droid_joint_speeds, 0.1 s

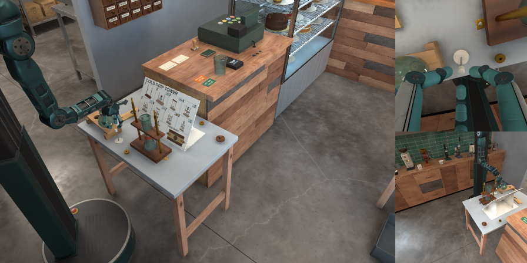R joints -39 -2 88 28 -56 132, 314 244 125, 0 -1 -100, -23 -97 1, 34, tips 0 -26 152, 22 13 153, -22 13 153. Torso joints 840. Base. Camera 423 -1113 1181, 20 72 -66, 96 -29 -3

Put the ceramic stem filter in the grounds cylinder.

[0.00, 0.01, -0.01, 0.00, 0.00, 0.00, 0.77, 0.000, 0.000, 0.000, 0.000, 0.000, 0.000, 0.000, 0.000, 0.000, 0.000, 0.000, 0.000, 0.00]
